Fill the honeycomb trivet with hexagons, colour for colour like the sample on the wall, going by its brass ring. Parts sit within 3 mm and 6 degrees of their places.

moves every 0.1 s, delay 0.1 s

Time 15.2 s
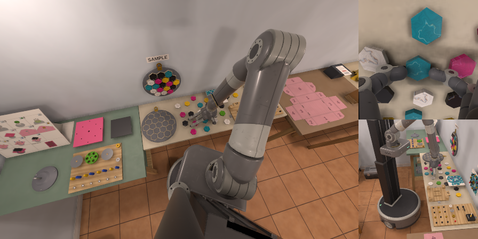C564 R552716353497600500402497478037t500468658i530621661m500528660r470621661e563553324 E519564

R500499500i500497502r500497502
R500497500
R500496500
R497492500t500502499i500503498m500497499r500503498
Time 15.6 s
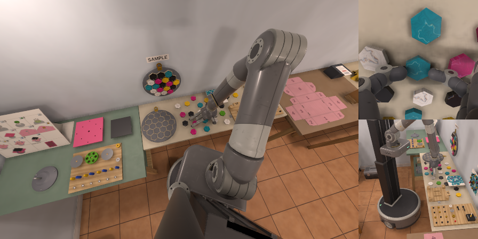C564 R552715353497600500402497478036t500468658i530613667m500528660r470613667e563552323 E519564

R493487501499500500500
R482485503
R471487505
R460490506
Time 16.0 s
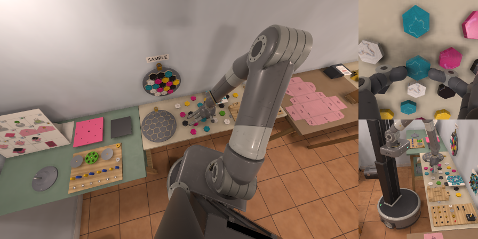C564 R545710354497600499402497478036t500469658i530616664m500528660r470616664e559549320 E519564

R452491508500499501500
R449493508
R449495509
R449497509e467504503
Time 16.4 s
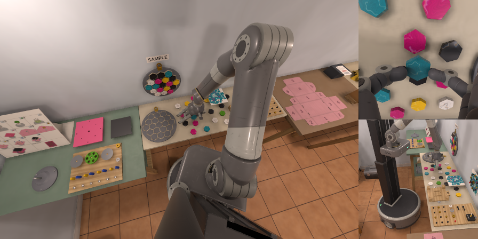C564 R523707358497600499403497477036t500469658i530616664m500528660r470616664e547549321 E519564

R449497508e468505502
R449498508500499501500e471506503
R450499508e472508503
R449500508e472510503
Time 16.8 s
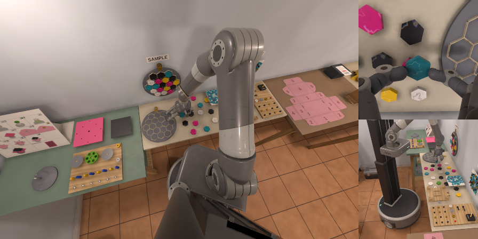C564 R500706361496600498403496477036t500469658i530616664m500528660r470616664e533552322 E519564

R449501508
R449502508
R451503508
R458504507500499502500
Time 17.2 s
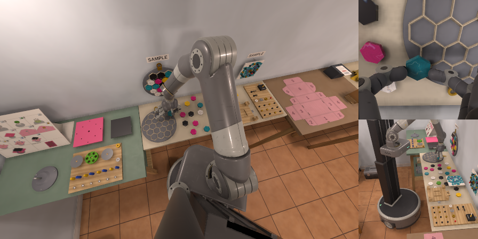C564 R478707365496600498403496477036t500469658i530616664m500528660r470616664e520558324 E519564

R468505505
R480505504
R489505502
R495503500
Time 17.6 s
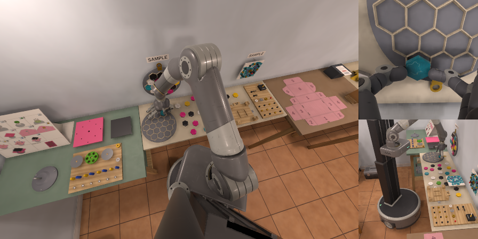C564 R467709366495600498403495476036t500469658i530616664m500528660r470616664e515563325 E519564

R499501500
hold
hold
R502504501501500500500
R504509501
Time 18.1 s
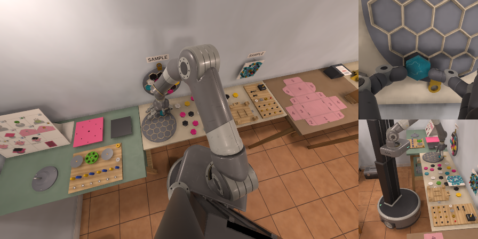C564 R467710366495600498403494476036t500469658i530616664m500528660r470616664e515563325 E519564

R503509500
R501506500
hold
hold
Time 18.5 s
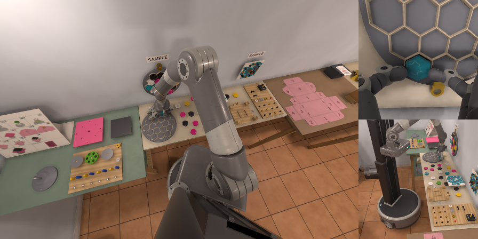C564 R468713367495600499403495476036t500469658i530616664m500528660r470616664e514565326 E519564

hold
Rt500501500m500498500
R500498500t500499500m500499500
R500496500t500498500m500502500
R502493501t500497500m500503500
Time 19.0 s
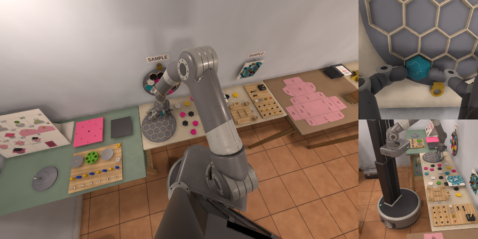C564 R468712367495600499403495476036t500468658i530616664m500528660r470616664e515564326 E519564

R508491504500501500500t500495500i500502498m500506500r500502498
R515490508500503499500t500496500i500505496r500505496
R525491513500503499500i500506495r500506495
R534494517500503500500i500508493r500508493
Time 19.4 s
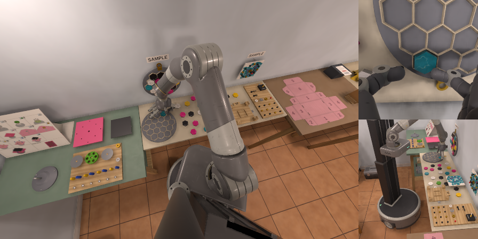C564 R474708370496600500402496479046t500464658i530619662m500533660r470619662e519561326 E519564

R542496522500504500500m500501500
R545498524500504499500
R546500525500504499500i500504497r500504497
R546502524500504499500
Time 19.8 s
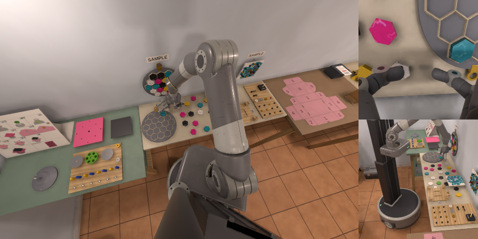C564 R494707380496600500401496485047t500464658i530622660m500534660r470622660e531561329 E519564

R547504524500504499500i500503497r500503497
R545507524500504499500
R537510520500504500500
R528511515500504500500
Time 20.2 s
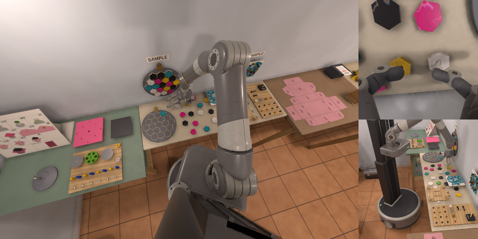C564 R513710390497600500400497491047t500464658i530625657m500534660r470625657e541565333 E519564

R517510509500503499500
R508508504500502499500
R502505501
hold
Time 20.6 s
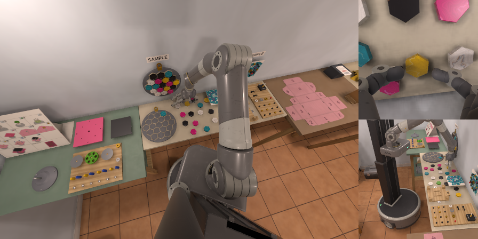C564 R518714393497600499400497494047t500464658i530625657m500534660r470625657e543569335 E519564

hold
hold
hold
R501504500501500500500t500504500m500495500
R501508499
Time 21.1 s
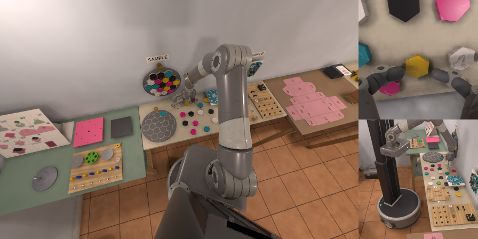C564 R518715393498600500400498494046t500464658i530625657m500533660r470625657e543569336 E519564

R500507499m500495500
Rt500506500m500495500
Rm500495500
Rt500500501m500499500
